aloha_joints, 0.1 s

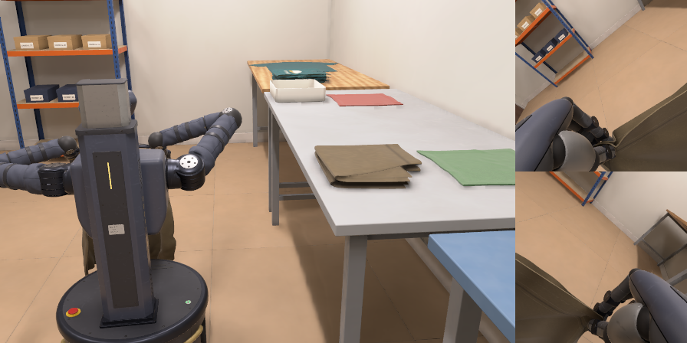R joints 118 34 -111 127 57 -77 100, 498 -83 561, 17 -1 -98, 98 0 17, 0, tips 17 39 125, 21 49 125, 8 50 127, -12 46 121, -27 88 110. L joints 86 68 -76 133 53 -78 67, 498 239 563, 18 0 -98, -98 0 -18, 0, tips 19 -40 125, 23 -54 126, 5 -48 126, -13 -47 121, -28 -49 109. Torso joints 193. Base. Camera -1480 -261 1230, 94 -12 -33, -14 -99 -1
[1.499, 1.185, -1.328, 2.315, 0.921, -1.360, 1.163, 0.00, 0.019, -0.040, 0.125, 0.023, -0.054, 0.126, 0.005, -0.048, 0.126, -0.013, -0.047, 0.121, -0.028, -0.049, 0.109, 2.054, 0.591, -1.931, 2.219, 1.002, -1.337, 1.748, 0.00, 0.017, 0.039, 0.125, 0.021, 0.049, 0.125, 0.008, 0.050, 0.127, -0.012, 0.046, 0.121, -0.027, 0.088, 0.110, 0.193, 0.000, 0.000, 0.000]

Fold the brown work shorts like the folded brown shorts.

[1.498, 1.187, -1.344, 2.317, 0.907, -1.351, 1.171, 0.00, 0.019, -0.074, 0.109, 0.020, -0.034, 0.118, 0.005, -0.038, 0.121, -0.013, -0.047, 0.121, -0.028, -0.049, 0.109, 2.045, 0.590, -1.938, 2.221, 0.987, -1.334, 1.757, 0.00, 0.019, 0.072, 0.109, 0.019, 0.030, 0.116, 0.005, 0.038, 0.120, -0.012, 0.047, 0.121, -0.027, 0.089, 0.110, 0.219, 0.000, 0.000, 0.000]
